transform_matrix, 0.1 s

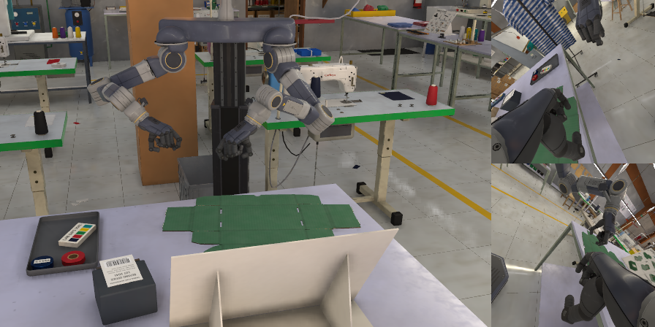R 415 -182 96, 3 16 -99, 18 97 16, 30, tips 16 16 107, 16 79 108, 6 43 74, -10 40 66, -22 39 60. L 509 66 106, 0 0 -100, -42 91 0, 30, tips 16 -15 107, 16 -78 108, 6 -44 75, -10 -40 66, -21 -39 60. Base. Camera 2136 194 732, -93 -5 -36, -6 100 0
right matrix: -0.984 0.176 0.034 0.415 0.180 0.971 0.158 -0.182 -0.005 0.161 -0.987 0.096; gripper: 0.030; thumb: 0.016 0.016 0.107; index: 0.016 0.079 0.108; middle: 0.006 0.043 0.074; ring: -0.010 0.040 0.066; little: -0.022 0.039 0.060
left matrix: -0.905 -0.425 0.000 0.509 -0.425 0.905 0.003 0.066 -0.002 0.002 -1.000 0.106; gripper: 0.030; thumb: 0.016 -0.015 0.107; index: 0.016 -0.078 0.108; middle: 0.006 -0.044 0.075; ring: -0.010 -0.040 0.066; little: -0.021 -0.039 0.060
base: 0.000 0.000 0.000

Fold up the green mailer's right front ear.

right matrix: -0.984 0.176 0.032 0.416 0.179 0.971 0.156 -0.181 -0.003 0.159 -0.987 0.095; little: -0.021 0.039 0.060
left matrix: -0.905 -0.425 -0.001 0.510 -0.425 0.905 0.001 0.067 0.001 0.002 -1.000 0.106; gripper: 0.031; thumb: 0.016 -0.015 0.108; index: 0.016 -0.079 0.109; middle: 0.006 -0.043 0.074; ring: -0.011 -0.040 0.066
base: 0.044 0.023 0.021
